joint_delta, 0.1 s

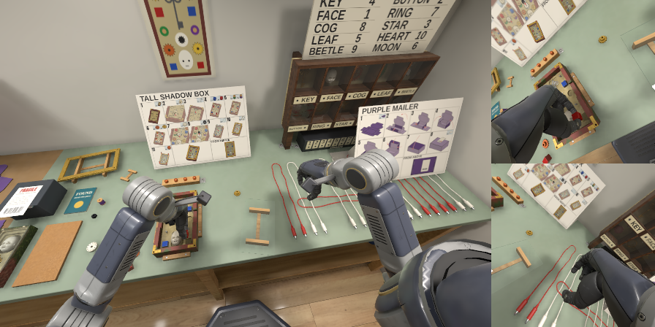R joints 71 36 -64 128 38 -98 12, 410 -248 143, 0 0 -100, 99 14 0, 24, tips 15 19 124, 15 74 125, 7 43 74, -10 40 66, -21 39 59. L joints 39 31 -66 116 22 -113 39, 373 126 65, -37 1 -93, -93 0 37, 3, tips 15 -35 124, 15 -61 125, 7 -45 62, -10 -42 56, -22 -42 51. Torso joints 559. Base. Camera 112 -14 619, 67 -11 -74, -17 -99 0

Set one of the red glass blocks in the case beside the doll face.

R500500500500500500500501t500500500i500499500m500500500r500500500l500500500 L525470477487475535479497t501489496i502511496m500500500r500500500l501500500
